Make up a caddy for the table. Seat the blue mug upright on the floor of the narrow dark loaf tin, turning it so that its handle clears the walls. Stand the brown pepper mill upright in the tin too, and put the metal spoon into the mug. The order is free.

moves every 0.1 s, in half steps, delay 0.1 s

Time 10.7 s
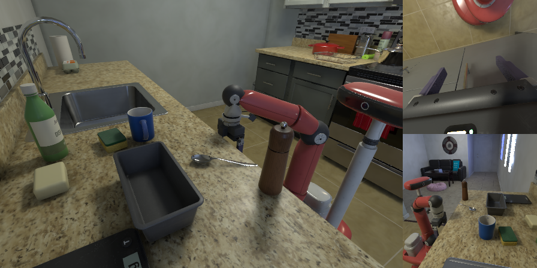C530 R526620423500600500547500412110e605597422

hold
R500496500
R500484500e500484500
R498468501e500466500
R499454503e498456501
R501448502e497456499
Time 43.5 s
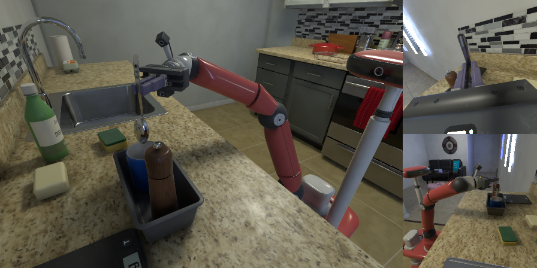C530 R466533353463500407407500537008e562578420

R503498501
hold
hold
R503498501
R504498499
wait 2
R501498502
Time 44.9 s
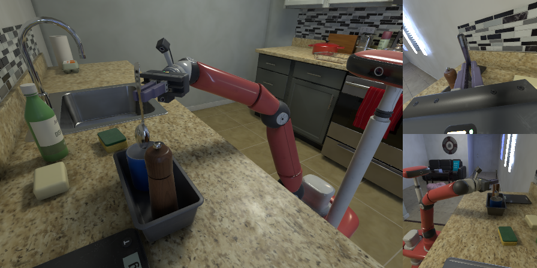C530 R466538352463500407407500537008e564577420

R499568496
R499560498
R501548497
R502534499
R500524500
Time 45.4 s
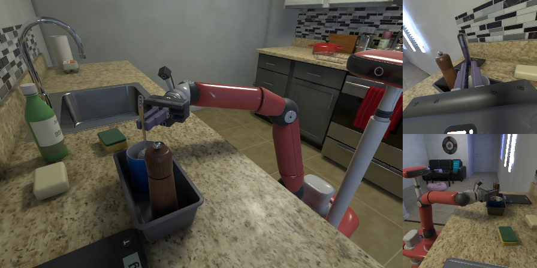C530 R466554351463500407407500537008e571575420

R500520500
R500516500
R503512501
hold
hold
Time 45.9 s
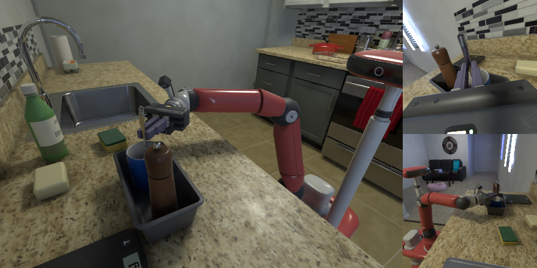C530 R466559350463500407407500537008e572575420

hold
R501498502497500499532
hold
R501498502500500500500
hold
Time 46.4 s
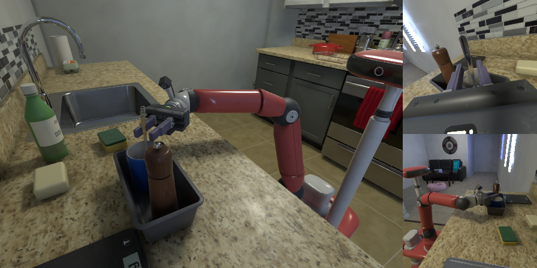C530 R466559350463500407407500537037e572574420

hold
R505498511
R510494522
R514490536
R519486547500500500540
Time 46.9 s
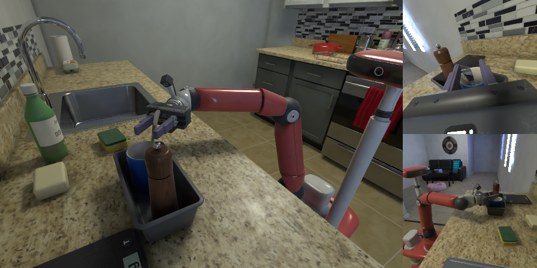C530 R467558353463500407407500537040e573574420

R526478564500500500540
R531470575500500500540
R529468577500500500540
R527468566500500500535
R519474547
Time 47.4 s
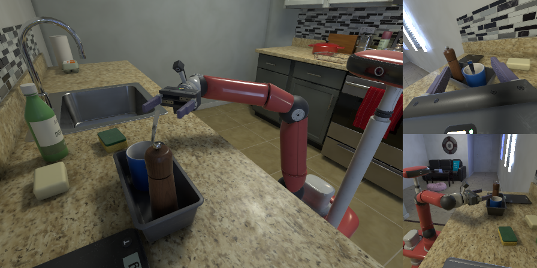C530 R474552371463500407407500537096e580573421

R513482527
R506492513
hold
hold
hold
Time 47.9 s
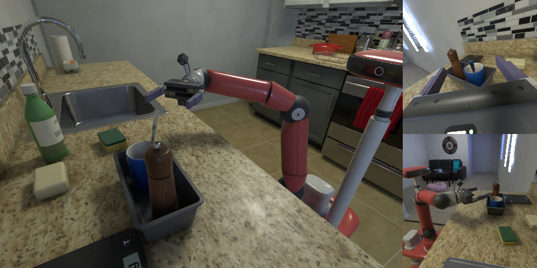C530 R476549376463500407407500537109e581573421

hold
hold
hold
hold
hold
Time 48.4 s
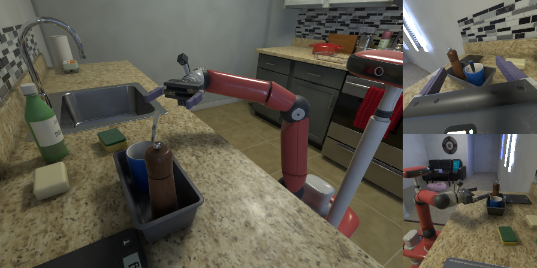C530 R476549376463500407407500537109e581573421

hold
hold
hold
hold
hold
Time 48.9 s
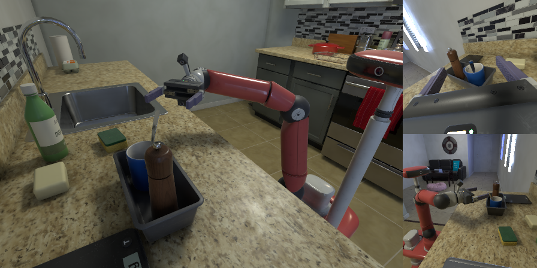C530 R476549376463500407407500537109e581573421

done
